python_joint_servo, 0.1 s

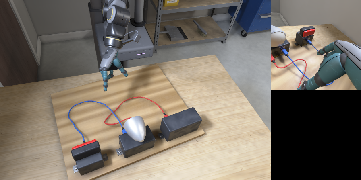R joints 26 2 20 109 147 -32 -97, 536 -84 167, 36 22 -91, 52 -86 0, 60, tips 12 -10 103, 12 87 104, 6 36 62. Torso joints 493. Base. Camera 1035 -146 718, -62 17 -77, 24 97 2
arm.servo_j([0.460, 0.042, 0.351, 1.903, 2.570, -0.553, -1.690])
arm.gripper.move(0.060)
arm.move_thumb(0.012, -0.010, 0.103)
arm.move_index(0.012, 0.087, 0.104)
arm.move_middle(0.006, 0.036, 0.062)
torso.move(0.493)
base.move(0.000, 0.000, 0.000)

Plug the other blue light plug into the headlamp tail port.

finish()
